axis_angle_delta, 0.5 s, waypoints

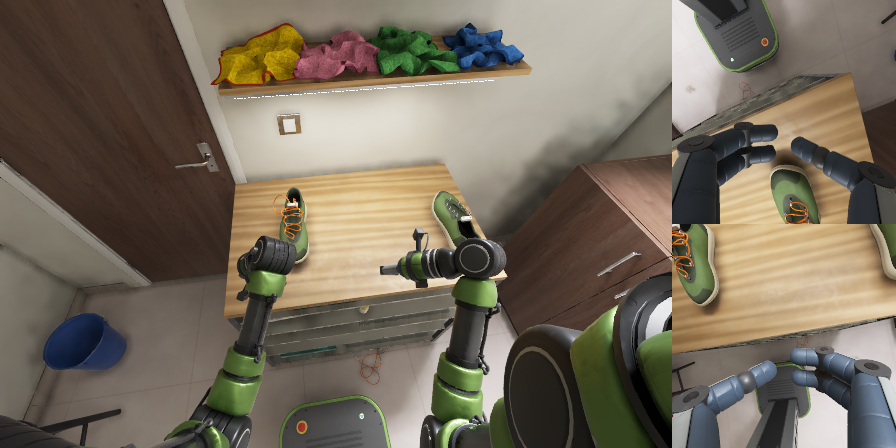R 415 -219 1134, 36 7 -93, -8 -99 -11, 13, tips 0 -16 129, 12 15 131, -12 14 131. L 463 141 1047, 0 0 -100, 50 87 0, 13, tips 0 15 130, 12 -14 131, -12 -15 130. Base. Camera 115 -2 1786, 59 -9 -80, -15 -99 1

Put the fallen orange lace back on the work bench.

right position: -0.7 -0.5 0.2; rotation: 0.72 -0.69 -0.03 0.5; gripper: 1.3; thumb: 0.0 0.1 0.0; index: 0.0 0.0 0.0; middle: 0.0 0.0 0.0
left position: -0.5 -0.5 0.4; rotation: 0.76 -0.65 -0.04 0.5; gripper: 1.3; thumb: 0.0 0.0 -0.1; index: 0.0 0.0 0.0; middle: 0.0 0.0 0.0
base: -2.5 -10.6 0.2
